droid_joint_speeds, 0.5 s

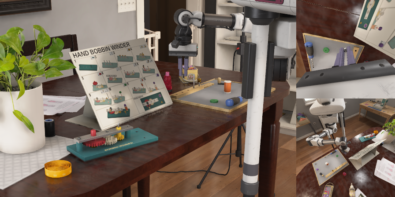R joints 38 102 -77 117 -74 96 -65, 627 159 135, 1 -1 -100, 56 83 0, 10. Torso joints 660. Base. Camera -1139 999 583, 90 -35 -27, -37 -93 -1

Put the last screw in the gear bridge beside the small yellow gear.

[-0.51, 0.01, 0.04, 0.14, 0.05, -0.01, -0.32, 1.00, 0.000, 0.000, 0.000, 0.000]
